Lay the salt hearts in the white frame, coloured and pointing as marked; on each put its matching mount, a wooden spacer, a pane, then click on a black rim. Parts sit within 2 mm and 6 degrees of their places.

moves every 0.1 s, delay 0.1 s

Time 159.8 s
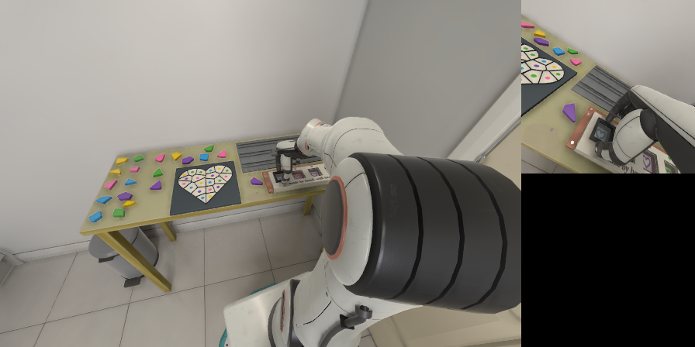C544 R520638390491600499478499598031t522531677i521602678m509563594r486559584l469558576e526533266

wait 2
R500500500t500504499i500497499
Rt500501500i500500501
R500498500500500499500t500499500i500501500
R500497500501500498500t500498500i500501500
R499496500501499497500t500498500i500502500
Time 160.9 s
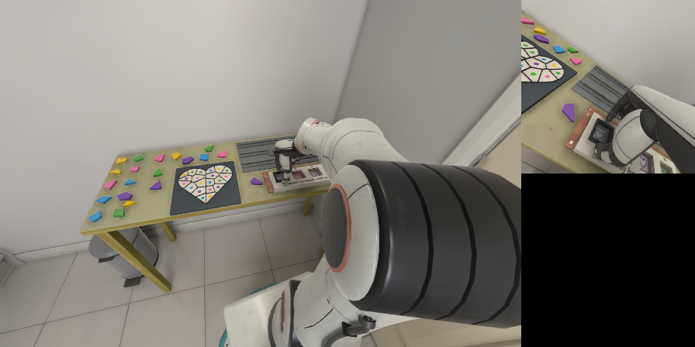C544 R519636390496600500477499597037t521527677i521606678m509563595r486558584l469557576e526533264

Rm500500506r500500506l500500504
Rt500504500i500496500m500500505r500500505l501498505
R500499500500500499500t500506500i500494500
R500499500501500498500t500506500i500494500
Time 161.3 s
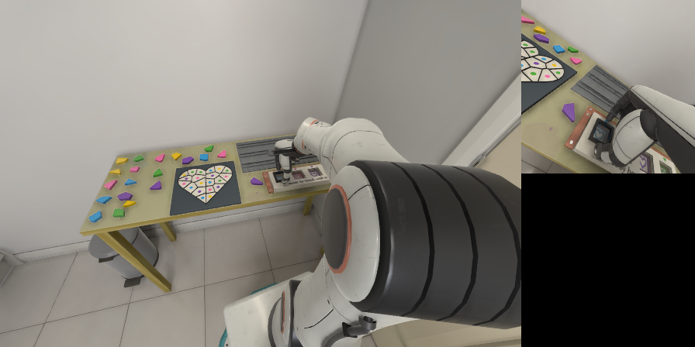C544 R520637390496600500477499597035t521528677i521605678m509562604r486557593l469556582e526533264

R499500499501500498500t500505500i500494500
R499501499501500498500t500501500i500498500
R500501500500500498500t500509498i501490498m500500498r500500498l501500499
R500502500t501516496i502484496m500499495r500500496l501501496
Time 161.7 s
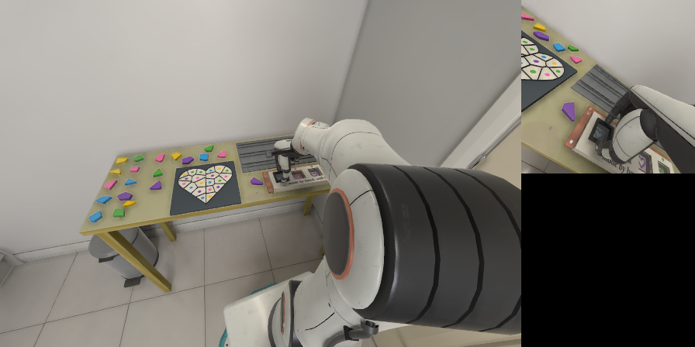C544 R519637390499600501477499597025t522534677i522598678m509562605r486557594l470555584e526533263

R500505499i502485496r500500496
R500510499t501511498m500500495r500500496l501501496
R500515499t501510498i501490498m500500495r500500496l501501497
R500519498t501509498i501492498m500500496r500500496l501501497
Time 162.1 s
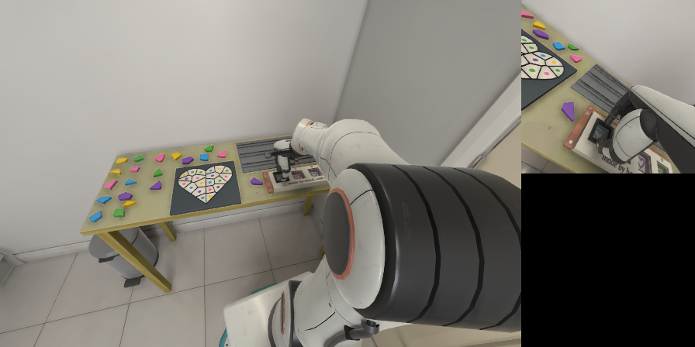C544 R520637391500600502478498597018t522538676i522593677m509561600r486557590l470556580e526533264

R500519498t500507499i500493499m500500496r500501496l500501497
R500518497t500506499i500494499m500500496r500501496l500501497
R500510497t500508499m500500496r500501496l500501497
R500502497t501507499m500501497r500501496l500501497
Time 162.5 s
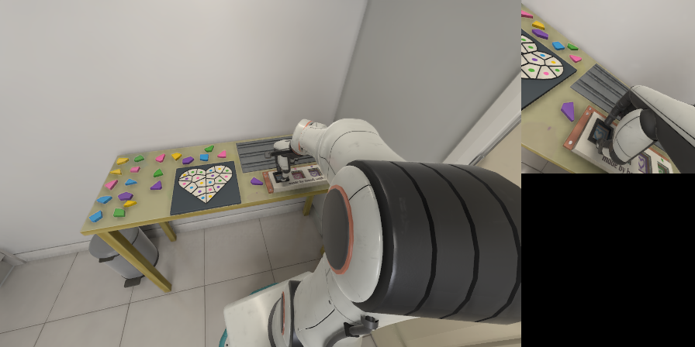C544 R520637391500600502478498597018t521538676i522593677m510561594r486558584l470558576e526533265

R500500498t501506499m500501497
Rt501503499i501496499m500502498r499502498
Rt500501500i500498500m500502500
Rt501500500i500499500m500500502r499501501l501499502
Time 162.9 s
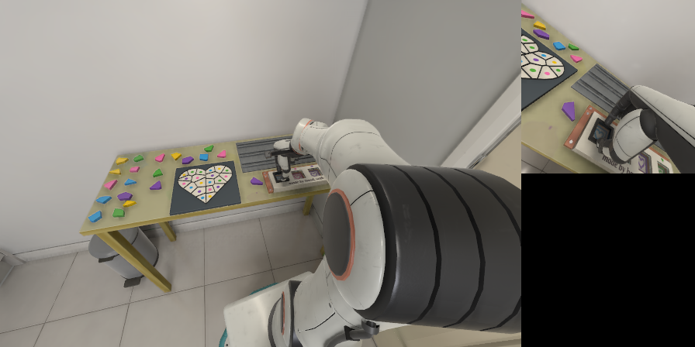C544 R519637390500600501477499597019t521539676i522594677m510563589r486560580l469559573e526533264

Rt500499500m500499504r500500502
Rt500497501i500502500m500500503r500500504l501499504
R501501499t500492501i500508500m499500506r500499505l501498505
Rt500490501i499511501r500499504l501498508
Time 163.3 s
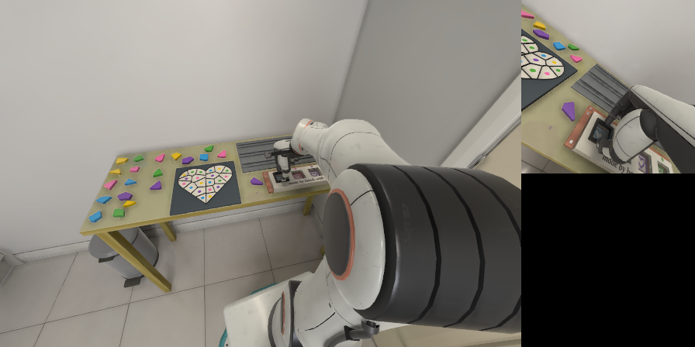C544 R519637390500600501477499597020t521538676i522595677m510563593r486560584l470558576e526533264

Rt500490501i499510501m500497507r500496506l500498507
Rt500494500i500504500m500498506r500497505
Rt500498500m500499505r500499504l500500502
Rm500502504r500501502
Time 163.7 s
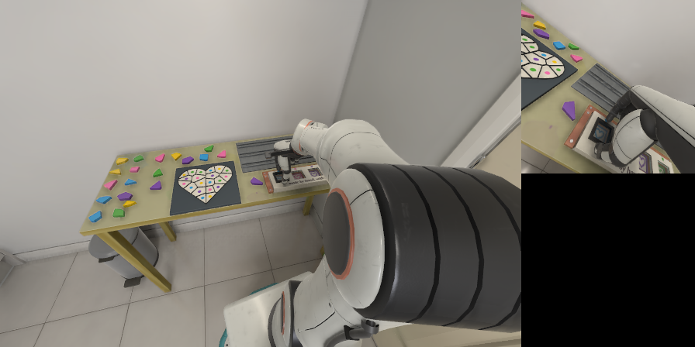C544 R520637390500600501477499597035t521527677i521605678m509560602r486556591l469555584e526533264

Rm500501502r500501502
R500500500m500501502
R500501500m500500501
R500503500
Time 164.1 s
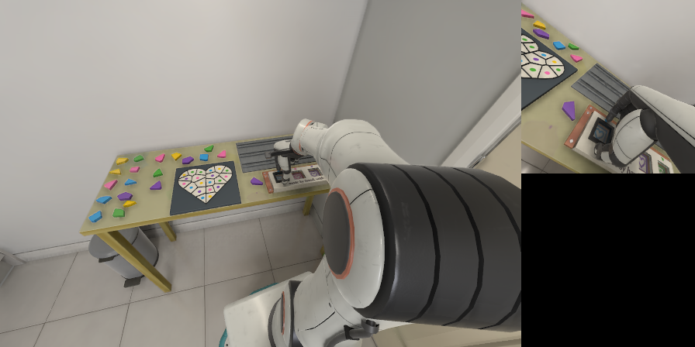C544 R520637390500600501477499597035t521527677i522606678m509562605r486557593l469555585e526533264

R500504499
hold
hold
Rt500506500i500495500
Rt500512500i500489500
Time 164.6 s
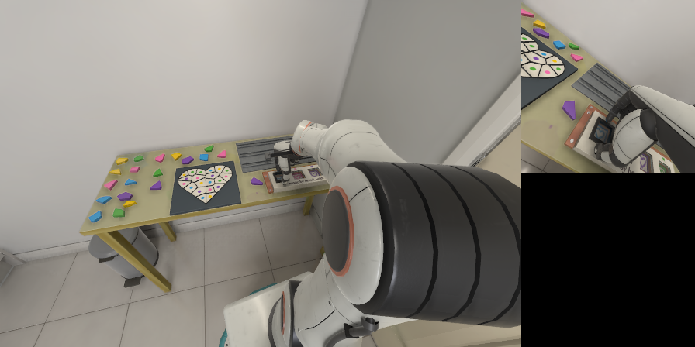C544 R520638390500600501477499597035t521527677i522605678m509562606r486557593l469555585e526533264

Rt500513500i500488500
Rt500502499i500498499
Rt501505498i501495498m500500497r500501498l501500498
Rt501506498m500499495r500500496l501501496
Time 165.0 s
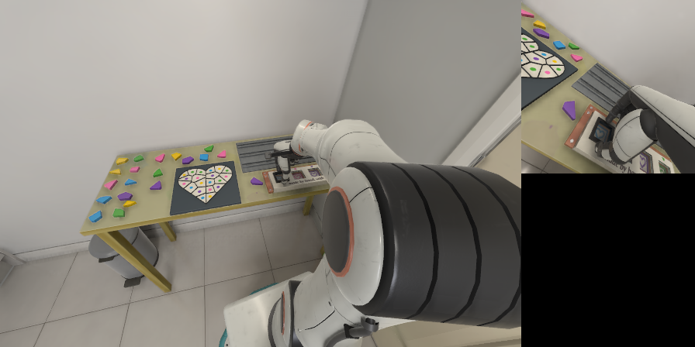C544 R520638390500600501477499597030t521530677i521602678m509562606r486557593l469555584e526533264

Rt501508499i501493499r500500496
Rm500500495r500500496l501501496
Rr500501497l500501497
R500499500
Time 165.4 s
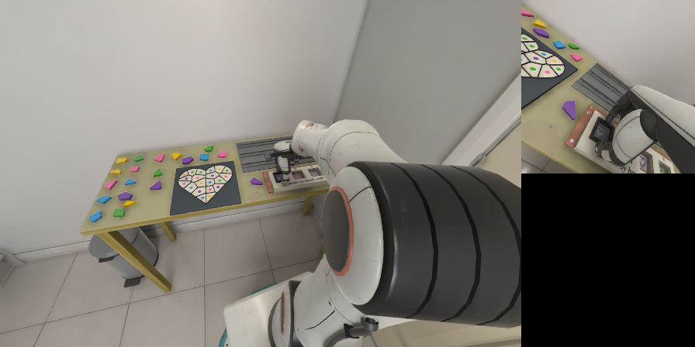C544 R520638390500600501477499597029t521531677i522602678m509561599r486557588l470557579e526533264

Rm500501498r499501498l500500498
R500499499
hold
hold
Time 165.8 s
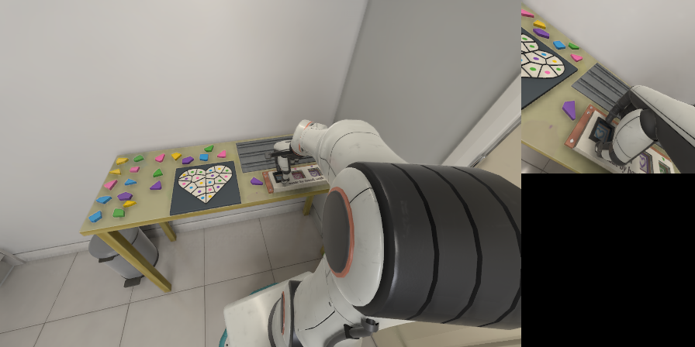C544 R520638390500600501477499597029t521531677i522602678m509562596r486558586l469557577e526533264

hold
R502493501t500503500i500496500
R505487503500502500500t500501500i500500501
R514485510500508500500t500498500i500503500
R524488516500514500500t500491500i500508500m500500503r500500503l500500502
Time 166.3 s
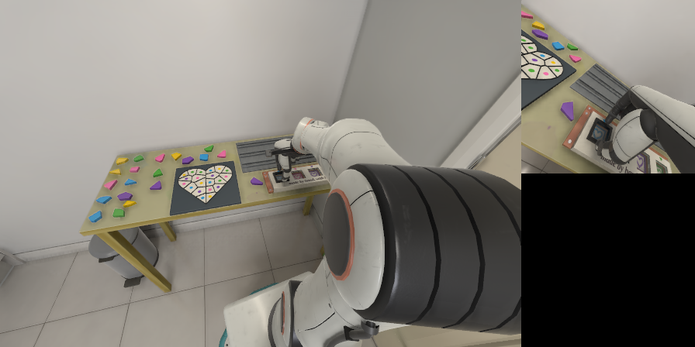C544 R521635390500600501479499598026t521534677i522600678m509562596r486558585l469557577e526533263

R533493522500519500500m500500507r500499506l501499505
R539496527500522499500m500500507r500499506l501499506
R541498529500523499500t500499500m500500505r500500503l501499504
R542499529501524499500r500500502
